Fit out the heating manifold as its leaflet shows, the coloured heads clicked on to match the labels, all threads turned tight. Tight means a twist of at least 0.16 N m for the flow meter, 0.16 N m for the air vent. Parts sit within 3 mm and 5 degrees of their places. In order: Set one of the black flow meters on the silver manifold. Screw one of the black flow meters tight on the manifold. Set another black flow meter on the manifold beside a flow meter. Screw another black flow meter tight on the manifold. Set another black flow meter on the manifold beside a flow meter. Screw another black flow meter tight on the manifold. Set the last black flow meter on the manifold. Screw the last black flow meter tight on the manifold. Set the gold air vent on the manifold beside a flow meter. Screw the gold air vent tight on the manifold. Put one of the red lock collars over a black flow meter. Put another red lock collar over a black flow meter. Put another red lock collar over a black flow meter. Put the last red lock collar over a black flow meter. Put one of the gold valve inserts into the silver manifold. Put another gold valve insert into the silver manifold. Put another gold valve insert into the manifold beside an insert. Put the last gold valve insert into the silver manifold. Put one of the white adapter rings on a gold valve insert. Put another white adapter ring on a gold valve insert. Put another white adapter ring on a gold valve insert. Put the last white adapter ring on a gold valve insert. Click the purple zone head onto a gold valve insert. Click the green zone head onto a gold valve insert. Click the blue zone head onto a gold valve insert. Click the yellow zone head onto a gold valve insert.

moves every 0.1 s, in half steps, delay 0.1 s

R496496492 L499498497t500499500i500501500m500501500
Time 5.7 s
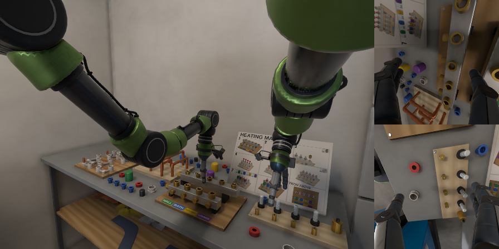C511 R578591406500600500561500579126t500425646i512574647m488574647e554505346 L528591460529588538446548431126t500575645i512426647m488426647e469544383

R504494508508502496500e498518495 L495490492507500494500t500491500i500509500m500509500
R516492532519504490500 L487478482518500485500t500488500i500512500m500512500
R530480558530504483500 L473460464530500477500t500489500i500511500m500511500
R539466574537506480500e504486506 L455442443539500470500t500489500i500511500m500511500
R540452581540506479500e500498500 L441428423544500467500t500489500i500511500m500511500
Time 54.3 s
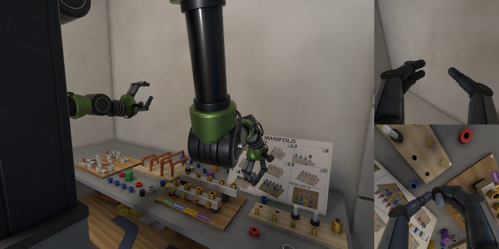C511 R566593437496600497411495455017t500484644i512518646m488519646e515533354 L458506459551453572527588538044t500531645i512470647m488470647e375511341

R369472571501430503500t500527486
R367478572501430503500
R367484572501432503500
R367488572499434502500
R367494570499436502500
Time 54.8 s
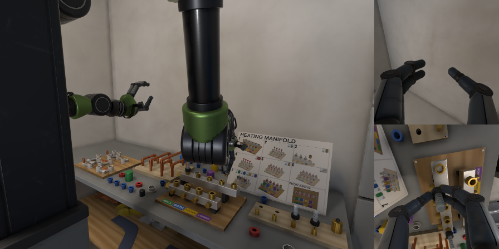C511 R541589451497600494440494420017t500484644i512518646m488518646e510533356 L458506458551453572527588538044t500531645i512470647m488470647e375511341

R372500570499442502500
R378504565501448503500
R399510554501460503500
R423514540501470503500
R453512523
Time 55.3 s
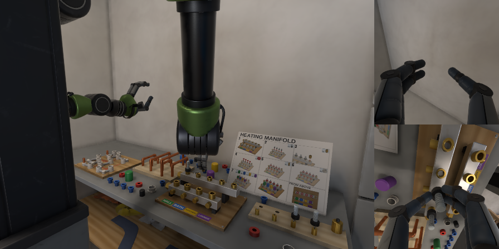C511 R520589463499600493470493405017t500484644i512518646m488518646e506531364 L458506459551453572527588538044t500531645i512470647m488470647e375511341

hold
hold
hold
hold
hold
R501506498
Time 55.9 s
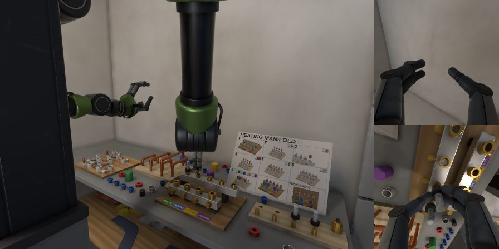C511 R514591466498600493478493403017t500484644i512518646m488518646e505530367 L458506459551453572527588538044t500531645i512470647m488470647e375511341

R503514499498498499500
R503522497t500526487
R501524498
R501522498
R499518497
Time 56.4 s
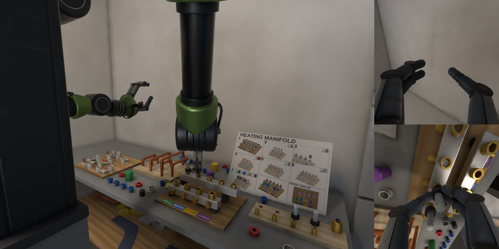C511 R514594466499600492478492403017t500484644i512518646m488518646e505529368 L458506459551453572527588538044t500531645i512470647m488470647e375511341

R499512497
hold
hold
hold
hold
R501504496500544500500
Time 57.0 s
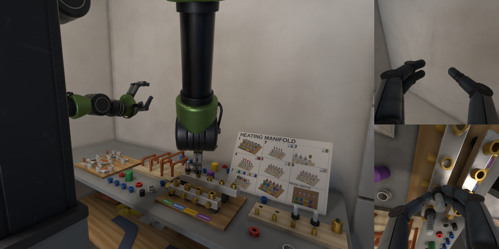C511 R514596466499600492478492403017t500484644i512518646m488518646e505529368 L458506458551453572527588538044t500531645i512470647m488470647e375511341

R503504497500588500500
R504504495500626500500
R505504493500644500500
R505504493501652498500
R503502493501654498500
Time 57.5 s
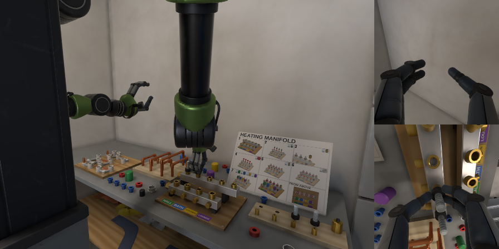C511 R514596466494600493433491427017t500484644i512517646m488518646e504528371 L458506459551453572527588538044t500531645i512470647m488470647e375511341

R503502493499656497500
R501502492499656497500
R501502492499656497500
R499502491499656497500
R499502491496656499500
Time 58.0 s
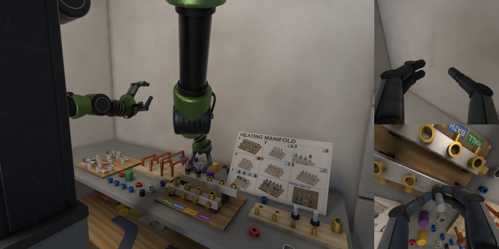C511 R515596465491600502402491519017t500484644i512517646m488518646e503521383 L458506458551453572527588538044t500531645i512470647m488470647e375511341

R498500493496652499500t500521491i500481492m500479491
R498500493496620499500t500508497i500492497m500492497
R500500494496578499500t500499500i500501500m500501500
R501502496498504499500t500498500i500502500m500502500
R503502499498434499500t500497500i500503500m500503500
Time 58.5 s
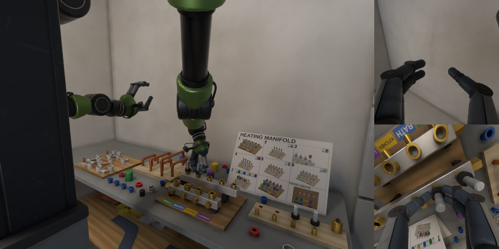C511 R514596465496600507453492588019t500482644i512518646m488519646e505513393 L458506459551453572527588538044t500531645i512470647m488470647e375511341

R502502501502382501500t500497500i500504500m500504500
R502500501503356503500t500494500i500505500m500505500
R503498499502346505500t500494501
R504498500502344505500t500495501
R504498500502342505500
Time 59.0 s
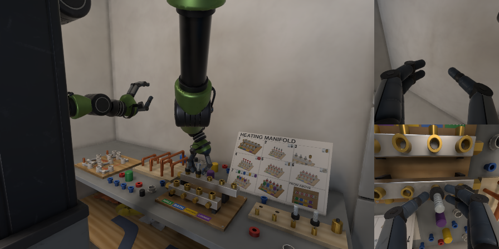C511 R514596465490599504410489541031t500476645i512524646m488525646e503519386 L458506459551453572527588538044t500531645i512470647m488470647e375511341

R504498501502342507500t500502500i500498500m500497500
R502498501500342506500t500504500i500496500m500496500
R501498503498342506500t500505500
R499498502498342506500t500504500i500496500m500496500
R499500504497348503500t500504500i500496500m500496500
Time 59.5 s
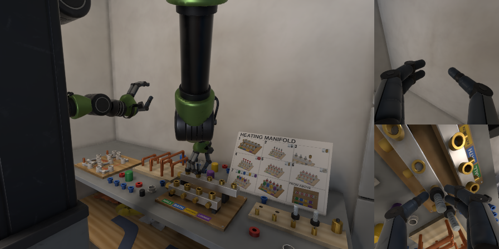C511 R514596465487599490420483442028t500477645i512522646m488522646e504525376 L458506459551453572527588538044t500531645i512470647m488470647e375511341

R500498504499392502500t500499500m500496500
R501498503502450501500t500503499i500499500m500499500
R503498499502524501500t500513495i500492497m500493497
R504498495500584500500t500525489i500483493m500483493
R507500494500624500500t500530484i500476490m500476490
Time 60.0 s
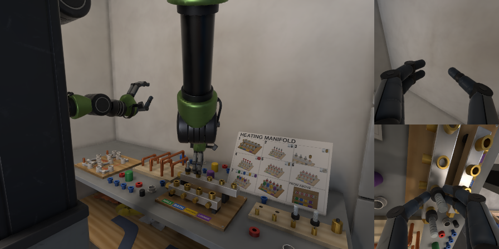C511 R514596466495598482471481406023t500479645i512520646m488519646e506526374 L458506459551453572527588538044t500531645i512470647m488470647e375511341

R505498493500644500500i500478491
R505498491501650498500i500478490m500477490
R503498491501654498500
R502498490499654497500
R502498490499654497500
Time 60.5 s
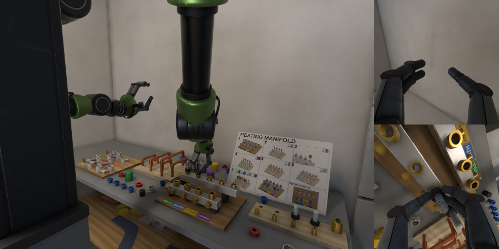C511 R514597466482598492412480457018t500483643i512517645m488517645e505524378 L458506459551453572527588538044t500531645i512470647m488470647e375510341

R500498489498654499500
R497496490498654499500
R497498490498654499500
R496496492498652499500
R494496493497652501500
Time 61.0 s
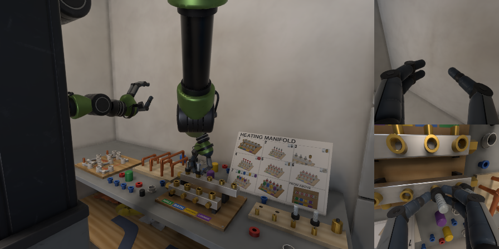C511 R514597465483598512418480553017t500483643i512517645m488517645e505520384 L458506459551453572527588538044t500531645i512470647m488470647e375510341

R494496493497652501500
R493496495497652501500
R494496498497654501500
R494496498497654501500
R494498500499654502500
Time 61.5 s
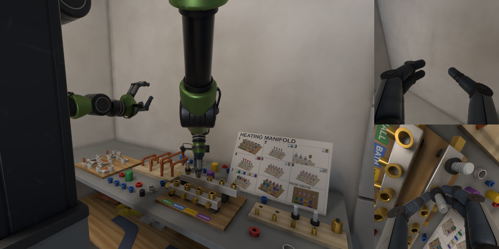C511 R514597464501598520502480598017t500483643i512517645m488517645e507518387 L458506459551453572527588538044t500531645i512470647m488470647e375511341

R496498500499652502500
R496496500501652503500
R497496503501654503500
R499496504501650503500t500523490i500482493m500481493
R499496502501620503500t500509497i500493498m500493498
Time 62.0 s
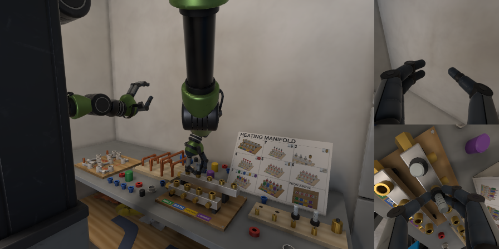C511 R513597465518598508589480541017t500483643i512517645m488517645e509520384 L458506459551453572527588538044t500531645i512470647m488470647e375511341

R498496499501582503500t500499500i500501500m500501500
R498498499502544501500t500498500i500502500m500502500
R499498497t500497500i500503500m500503500
Rt500497500i500503500m500503500
hold
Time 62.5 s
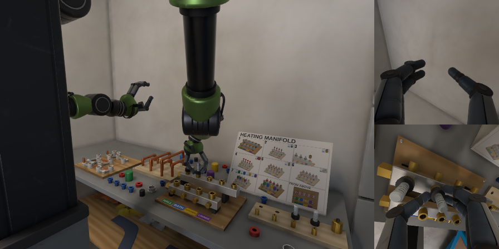C511 R513596465519598497597481487023t500480644i512520646m488520646e509522380 L458506459551453572527588538044t500531645i512470647m488470647e375511341

Rt500500499
R501500498500500500500t500498500i500502500m500502500
Rt500497501i500503500m500502500
Rm500502500
R499498497500496500500t500497501m500502500
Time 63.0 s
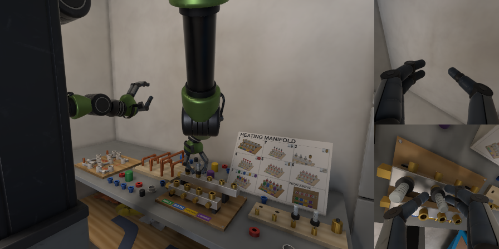C511 R513597465519598497597481486030t500476644i512524646m488524646e509523380 L458506459551453572527588538044t500531645i512470647m488470647e375511341

R500498496500458500500t500498501
R502498494500412500500i500501501
R503498493500374500500
R502498490500354500500
R501498492500346500500
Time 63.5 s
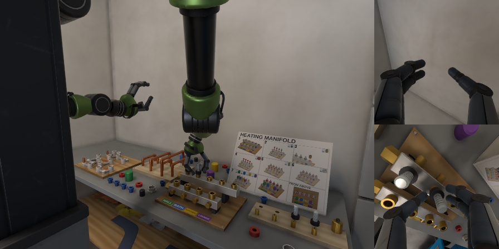C511 R513597465519598506594480530035t500474645i512526647m488525646e509521382 L458506459551453572527588538044t500531645i512470647m488470647e375511341

R501498492497344501500
R503498493497344501500
R503498493497344501500
R505498493498342499500
R504498495498342499500
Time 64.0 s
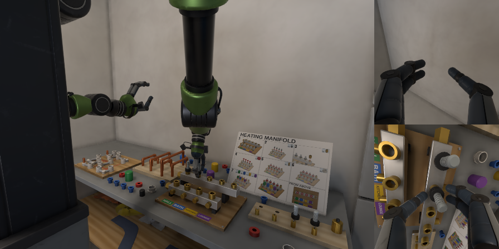C511 R514597465504598520522480595035t500474645i512526647m488525646e508518387 L458506459551453572527588538044t500531645i512470647m488470647e375511341

R505498498498342499500
R505498498498342499500
R505498498499342497500
R504498500499342497500
R503498499499342497500
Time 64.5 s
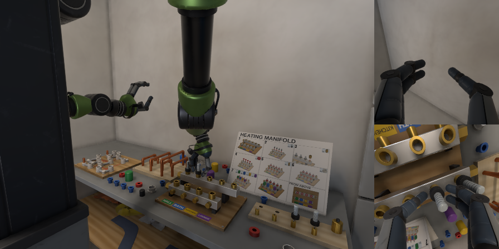C511 R514597465485598513428480566035t500474645i512526647m488525646e506519386 L458506459551453572527588538044t500531645i512470647m488470647e375511341

R504498501501342498500
R502498501501342498500
R501498503503342499500t500503500i500496499m500497500
R501498503503342497500t500505500i500494499m500496500
R499498502503344497500t500505500i500494500
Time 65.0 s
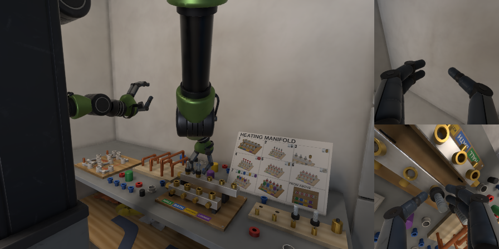C511 R514596466480598493407479470032t500475645i512524647m488524646e505523380 L458506459551453572527588538044t500531645i512470647m488470647e375511341

R499498502503344497500t500505500i500496500m500496500
R497498503503350499500t500504500i500496500m500496500
R499498502503392499500t500501500i500497500m500496500
R501498503504448500500t500508497i500495498m500496499
R503498499503524499500t500519491i500486494m500488495
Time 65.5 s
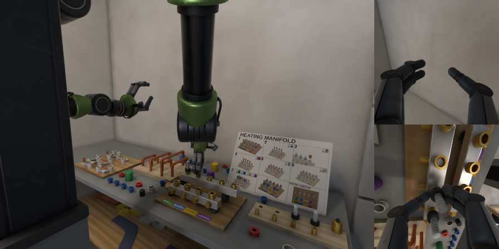C511 R514597466494598481469480407023t500479646i512519647m488519646e506526375 L458506459551453572527588538044t500531645i512470647m488470647e375511341

R506498496502584501500t500528485i500477490m500480491
R507498494500624500500t500525487i500479491
R505498493500642500500t500526487i500478491m500479491
R505496493501650498500t500526487m500478491
R503496493501652498500t500526486i500477490
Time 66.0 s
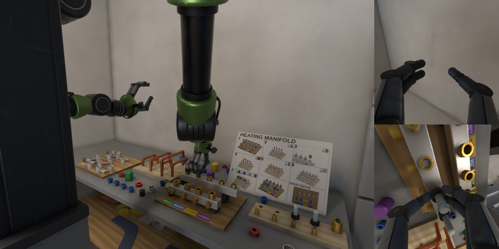C511 R514597466484598488422480440018t500483644i512517646m488518646e505525376 L458506459551453572527588538044t500531645i512470647m488470647e375511341

R501496492499654497500
R501496492499654497500t500526487
R499496491499654497500
R498496493498654499500
R498496493498652499500
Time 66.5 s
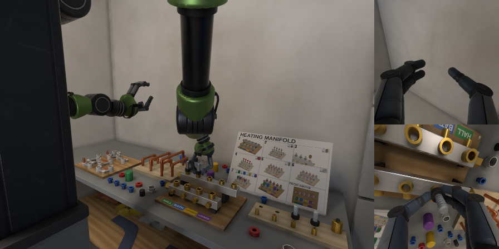C511 R514597465482598508408480535018t500483644i512517646m488518646e505522382 L458506459551453572527588538044t500531645i512470647m488470647e375510341

R496496494498652499500
R496496494497652501500
R495496496497654501500
R494496498499654502500
R494496498499654502500
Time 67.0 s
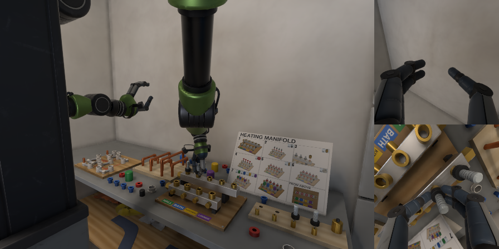C511 R514597464497598519482480596018t500483644i512517646m488518646e506518387 L458506459551453572527588538044t500531645i512470647m488470647e375511341

R496496500499654502500t500525488i500478491m500479491
R496496500499654502500
R497496503499654502500
R497496503501654503500
R499496504501654503500
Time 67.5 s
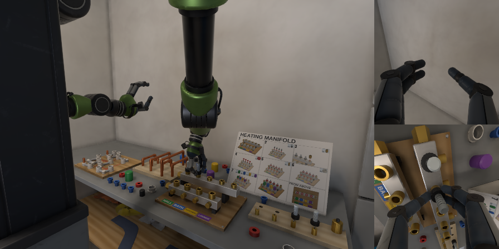C511 R513597465516598512572480566018t500482644i512517646m488518646e508518386 L458506459551453572527588538044t500531645i512470647m488470647e375511341

R499496504503650503500t500520491i500483493m500483493
R499496502503620503500t500508497i500493498m500494498
R500496500503582503500t500499500i500501500m500501500
R500496500503546503500t500498500i500502500m500502500
Rt500498500i500503500m500503500
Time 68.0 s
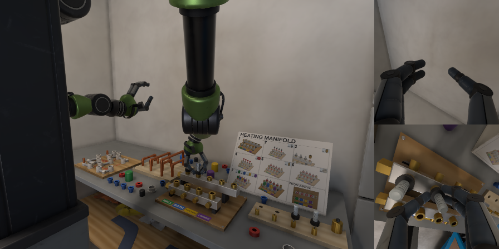C511 R513597465519598498598480496020t500481644i512517646m488518646e509522381 L458506459551453572527588538044t500531645i512470647m488470647e375511341

R499498497t500497500i500504500m500504500
hold
hold
Rt500498500i500503500m500502500
R501498498500494500500i500503500m500502500
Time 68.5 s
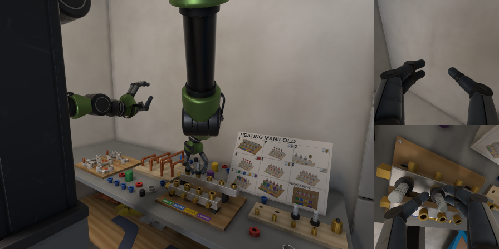C511 R513597465518598497597482486029t500477644i512522646m488523646e509523380 L458506459551453572527588538044t500531645i512470647m488470647e375511341

R501498496501458498500t500498501
R502498494501412498500t500498501i500502500
R501500492501374498500m500501501
R501500492500354500500
R501498492497346501500t500499500
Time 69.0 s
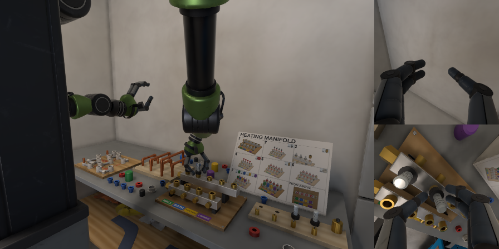C511 R514597465519598506593480529034t500474645i512525646m488525646e509521382 L458506459551453572527588538044t500531645i512470647m488470647e375511341

R501498492497344501500
R501498492497342501500
R503498493497342501500
R504498495498342499500
R504498495498344499500
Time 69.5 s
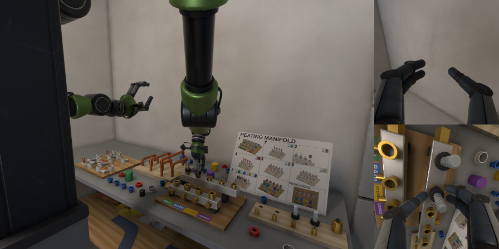C511 R514597465504598520521480596035t500473645i512525646m488525647e508518387 L458506459551453572527588538044t500531645i512470647m488470647e375511341

R503496497498344499500
R505498498498342499500
R505498498499342497500
R504498500499342497500
R504498500499342497500
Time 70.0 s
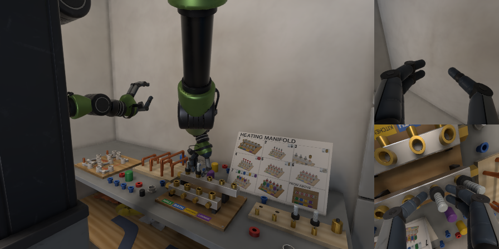C511 R514597465485598514428480566035t500473645i512525646m488525647e506519386 L458506459551453572527588538044t500531645i512470647m488470647e375511341

R504498501501342498500
R502500501501342498500
R501498503501342498500t500503500i500497500m500496499
R499498502501342496500t500505500i500496500m500494499
R499496504503342497500m500495500
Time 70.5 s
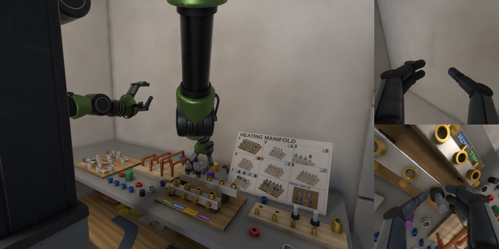C511 R514597466481598493407479470032t500475645i512524646m488524647e505523380 L458506459551453572527588538044t500531645i512470647m488470647e375511341

R499498502503344499500t500504500i500496500m500496500
R499498502504350500500t500504500i500496500m500496500
R499498502504392500500t500504500i500496500m500497500
R502498501504450500500t500507498i500496499m500495499
R503498499503524499500t500519492i500487495m500486495
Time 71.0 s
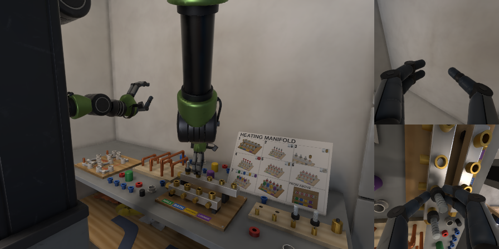C511 R514597466493598481465480408023t500479646i512519646m488519647e506526375 L458506459551453572527588538044t500531645i512470647m488470647e375511341

R506498496500584500500t500527485i500478490m500477490
R507498494500624500500t500523488i500481492m500480491
R507498494500642500500t500518493i500485495m500484494
R505496491501650498500t500520491i500483494m500482493
R503496491501652498500t500524489i500480492m500479491
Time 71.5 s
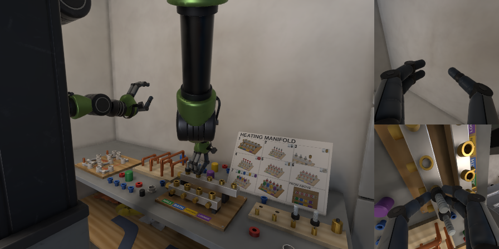C511 R514597466484598488422480440018t500482644i512518646m488517646e505525376 L458506459551453572527588538044t500531645i512470647m488470647e375511341

R503498491499654497500t500525488i500479492m500478491
R502498490499654497500i500480492m500479491
R501498492499654497500
R499498491498652499500t500524489i500481492
R498498493498652499500m500480492
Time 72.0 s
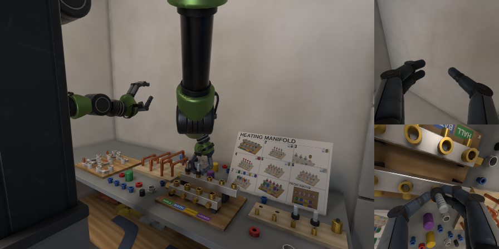C511 R515597465481598506405480526018t500482644i512518646m488517646e505522382 L458506459551453572527588538044t500531645i512470647m488470647e375510341

R496496492498652499500t500523490
R496498494498652499500
R495498496497652501500
R495498496499652502500
R494498498499654502500t500522490i500482493m500481492
